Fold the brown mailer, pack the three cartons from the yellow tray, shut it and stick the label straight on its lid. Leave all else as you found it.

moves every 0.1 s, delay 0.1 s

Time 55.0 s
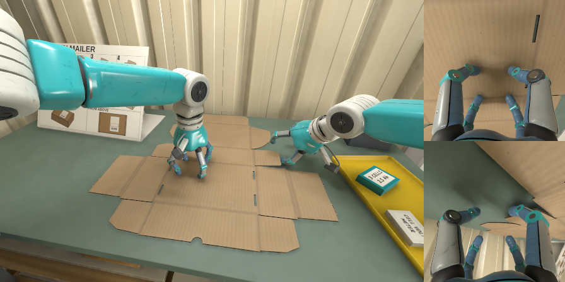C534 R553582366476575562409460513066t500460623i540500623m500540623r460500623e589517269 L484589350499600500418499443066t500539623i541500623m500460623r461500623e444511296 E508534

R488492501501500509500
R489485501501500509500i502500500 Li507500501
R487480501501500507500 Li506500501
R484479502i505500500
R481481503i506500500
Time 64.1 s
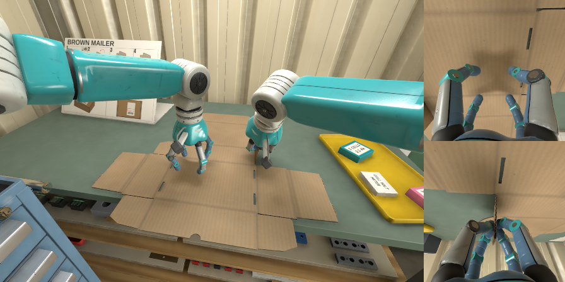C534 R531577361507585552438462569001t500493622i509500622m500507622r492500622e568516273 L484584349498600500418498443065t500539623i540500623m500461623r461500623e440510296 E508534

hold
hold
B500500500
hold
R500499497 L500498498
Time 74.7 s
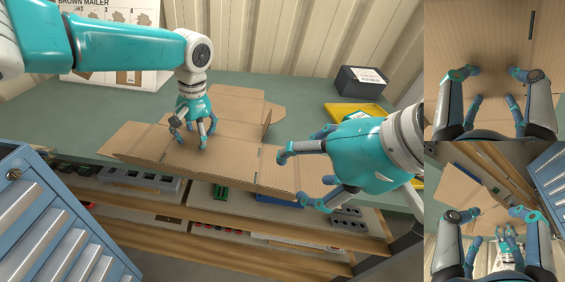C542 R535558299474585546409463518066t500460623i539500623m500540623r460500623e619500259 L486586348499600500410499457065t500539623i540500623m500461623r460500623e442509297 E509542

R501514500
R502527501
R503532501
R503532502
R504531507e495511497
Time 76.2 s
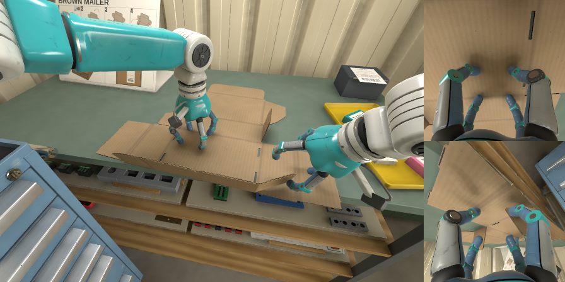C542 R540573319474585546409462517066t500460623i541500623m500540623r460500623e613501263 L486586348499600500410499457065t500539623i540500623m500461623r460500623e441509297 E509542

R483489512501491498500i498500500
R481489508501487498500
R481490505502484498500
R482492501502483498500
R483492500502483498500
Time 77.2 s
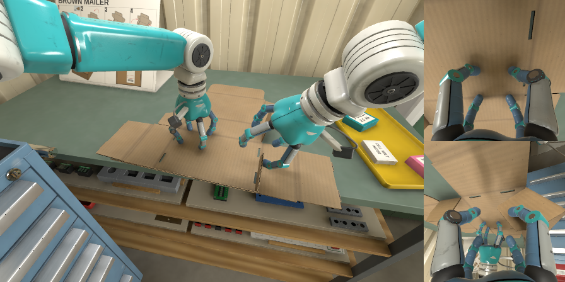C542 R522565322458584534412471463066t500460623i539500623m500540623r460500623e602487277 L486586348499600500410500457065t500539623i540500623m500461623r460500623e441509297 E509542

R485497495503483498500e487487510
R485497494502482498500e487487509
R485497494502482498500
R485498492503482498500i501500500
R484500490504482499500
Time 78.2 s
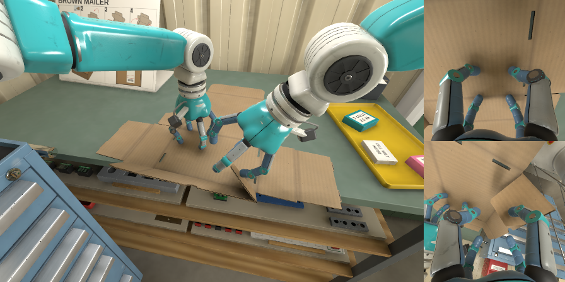C542 R505566312449585514446482418066t500460623i540500623m500540623r460500623e589481284 L486586348499600500410499457065t500539623i540500623m500460623r460500623e441509297 E509542

hold
hold
R504485504
R507472507501500500500
R505470500505498498500e507476501
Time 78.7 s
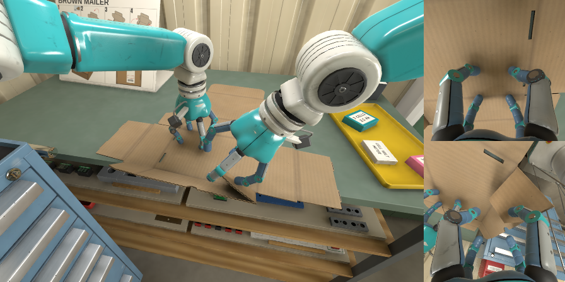C542 R505563312449585514447482417066t500460623i540500623m500540623r460500623e590478284 L486586348499600500410500457065t500539623i540500623m500461623r460500623e441509297 E509542

R500476488510495496500e506482500 Lm500497500
R494486480516493495500
R490496478520491494500
R488501477522490494500
R488501478522490494500
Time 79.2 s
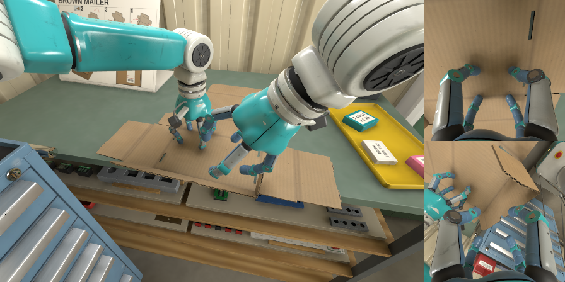C542 R504556304454583531456509410066t500460623i540500623m500540623r460500623e591479283 L486586348499600500410499456066t500539623i540500623m500460623r460500623e441509297 E509542

R488501478522490494500
R488503478522491494500
R490511480519492494500 Lm500499501
R492520484514494496500
R495528489508496498500
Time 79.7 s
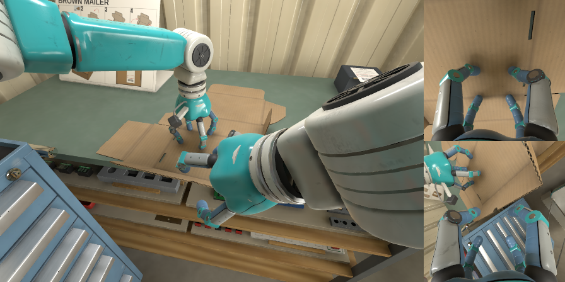C542 R498560294456573553474546415066t500460623i540500623m500540623r460500623e584493282 L486586348499600500410499456066t500539623i540500623m500459623r460500623e441509297 E509542

R498531494
R500521498
R501507501 Lm500499500
R503500510 Lm500499500
R505500518 Lm500500499
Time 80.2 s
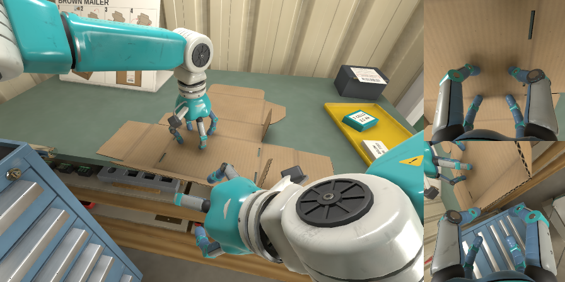C542 R498570293456571555476550417066t500460623i540500623m500540623r460500623e583500280 L486586348499600500410500457066t500539623i540500623m500459623r460500623e441509297 E509542

R506498521499500500500 Lm500501500
R506496522498500500500
R506492521496500501500e504481506
R506491521495500501500
R506492521496500501500
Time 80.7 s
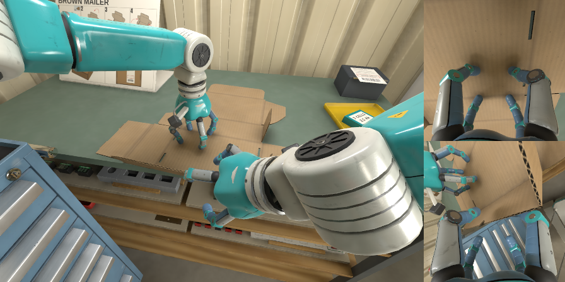C542 R500568303455573552476546415066t500460623i540500623m500540623r460500623e586491282 L486586348499600500410499457066t500539623i540500623m500460623r460500623e441509297 E509542

R506494520497500501500
R504496513
R501497505499500500500
R497493492
R495489483 Li506500501
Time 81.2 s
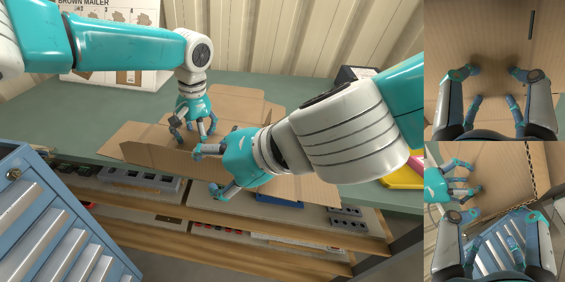C542 R502565308454574549475542413066t500460623i539500623m500540623r460500623e587487283 L486586348499600500410499457066t500539623i540500623m500460623r460500623e441509297 E509542

R496491485 Lm500501500
hold
hold
hold
R504476503t500492500i510500500m500508500r492500500 L497483497
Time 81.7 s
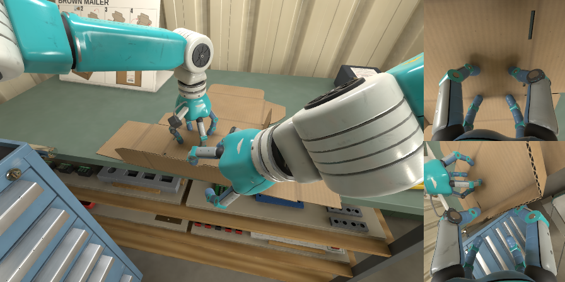C542 R501563305454574549475542413066t500460623i540500623m500540623r460500623e587487283 L486586348499600500410499457066t500539623i540500623m500460623r460500623e441509297 E509542

R509456508499501500500t500490500i513500499m500510500r490500500 L495462498
R513460518496506498500i512500499 L489449503i499500500
R516477524491512496500i504500500 L481452506502502500500i495500499
R512494525486517495500 L476465515507508500500
R506505523484520495500i498500500 L475479523512515501500m500499500
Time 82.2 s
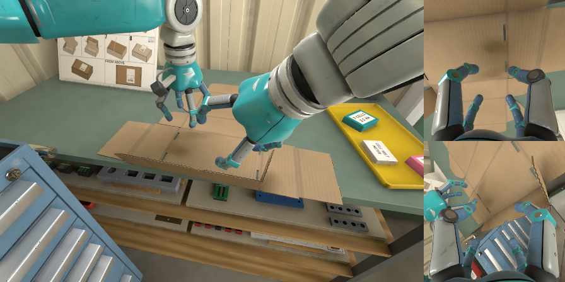C542 R507549314465582545463532413085t500451623i551500623m500549624r450500623e587468285 L479565352499600505408501461065t500539623i541500623m500461623r460500623e426504302 E509542

R501511520483521495500 L478490526515518501500
R500513518483521494500i499500500 L482497526516519501500
R500514517483521494500 L483500526517519501500e479496499
R499514517483521495500 L483500526517519501500
R499514517483521495500 L483500526516519501500
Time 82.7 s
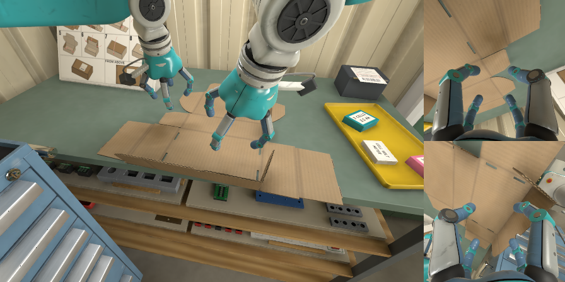C542 R508557324487596526433511426086t500451623i550500623m500549623r450500623e573469288 L468563367503594534400505496065t500539623i540500623m500460623r460500623e414501301 E509542

R500514516484520494500 L484501525516519501500
R500514516484520494500 L484500525516518501500
R499513516485519495500 L485499523515517500500
R499508510490513497500 L489499515510511500500
hold
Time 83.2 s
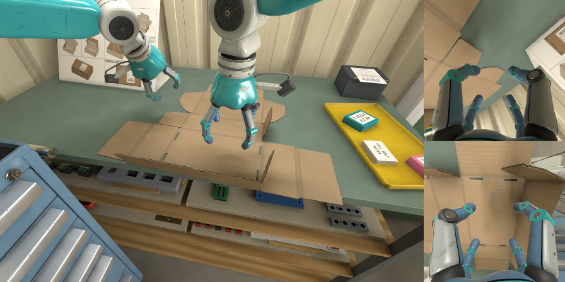C542 R508565331500600499413500451086t500451623i550500623m500549623r450500623e557482286 L461563380516582555404500527065t500539623i540500623m500460623r460500623e406502299 E509542

hold
L501498498500500500500
L500499499
hold
hold
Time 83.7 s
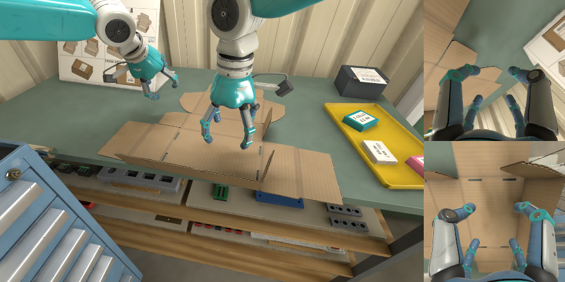C542 R508565331500600500413500451086t500451623i550500623m500549623r450500623e557482286 L461563380516582555404500527065t500539623i540500623m500460623r460500623e406502299 E509542

hold
R501498499
R501498498
R500498498
hold
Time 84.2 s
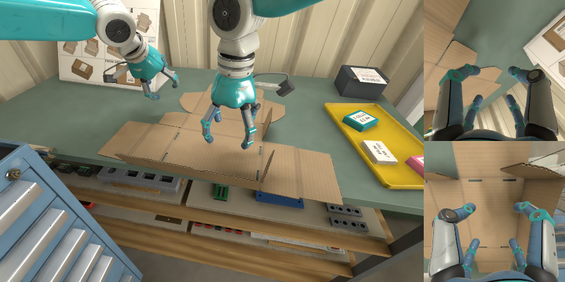C542 R509565331500600500413500451086t500451623i550500623m500549623r450500623e557482286 L461563380516582555404500527065t500539623i540500623m500460623r460500623e406502299 E509542

hold
R504517501500499501500 L497509501
R508534503500498502500 L495519504
R506536501 L495524505500499500500
R502528500 L495523505
R500520499 L494522505501499500500
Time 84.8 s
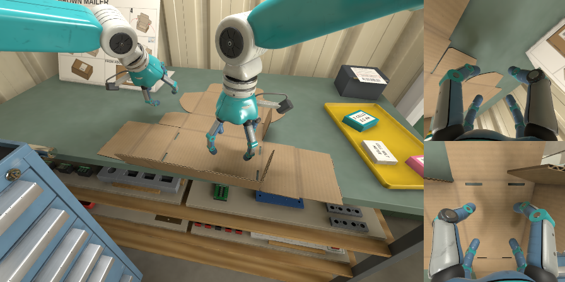C542 R511577332498600500413498450086t500451623i550500623m500549623r450500623e554493283 L459571382515582555404500527065t500539623i540500623m500460623r460500623e410505298 E509542

R500516499 L495521504
R499512499 L499518502500499500500
R500509499 L503515500
R500505499 L503508499
hold
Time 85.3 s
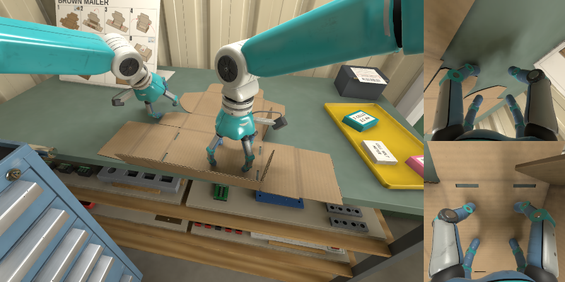C542 R511584333498600500413499450086t500450623i551500623m500550623r451500623e549498281 L458582384515582555403500525065t500539623i537500622m500460623r460500623e417509298 E509542

hold
Li504500501
L501501500i505500501
R500507499i498500501 L505499498i506500502
R500509499 L509498496i507500502
